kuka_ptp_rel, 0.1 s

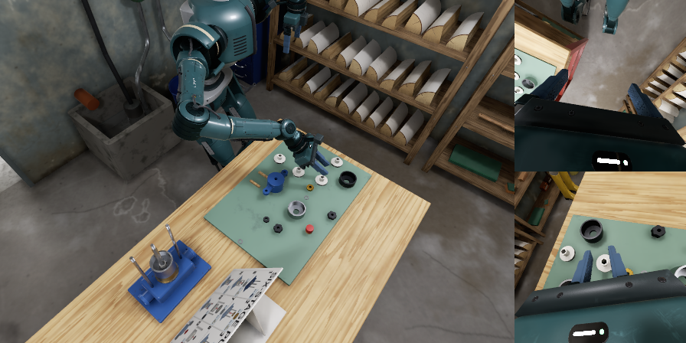R joints 96 65 -119 111 -145 36 70, 553 -286 88, 73 13 -67, 18 -98 0, 30. L joints 110 36 -77 130 -62 98 -82, 271 98 273, 0 0 -100, 0 100 0, 110. Torso joints 384. Base. Camera 599 -1000 937, -23 56 -79, 91 41 2

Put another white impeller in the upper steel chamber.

R: PTP_REL {A1 -1.41, A2 -0.31, A3 0.35, A4 -0.54, A5 -1.50, A6 -0.39, A7 1.02}
